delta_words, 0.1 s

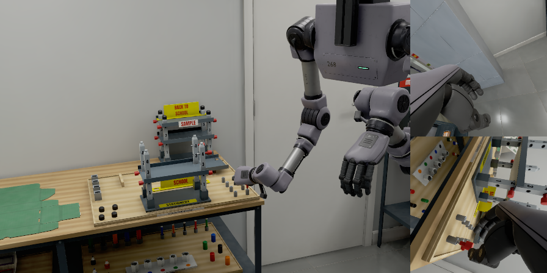R 142 815 1862, 20 50 84, -97 0 23, 30, tips 15 24 124, 23 70 125, 5 69 125, -11 40 66, -27 38 59. L 350 488 1067, 0 100 0, 77 0 63, 38, tips 15 -21 124, 23 -73 125, 5 -73 125, -13 -74 122, -34 -74 109. Base. Camera 1738, -1 31 95, 100 4 0

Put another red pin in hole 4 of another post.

R down 1 away 2 tipaway 0 open 1t500499500i500500500m500500500r500500500l500500500 L open 1t500501500i500500500m500500500r500500500l500500500 B500500500
